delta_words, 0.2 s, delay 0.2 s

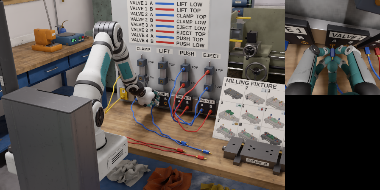R 42 736 1676, 46 69 56, 35 44 -83, 21, tips 0 -24 147, 23 -7 147, 5 10 145, 12 -17 93, -11 -2 145. Base. Camera 799, -1 38 93, 100 3 0

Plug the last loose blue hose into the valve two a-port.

R right 2 away 3 close 3t500500500i500500500m490494494r500500501l510505493 B500500500
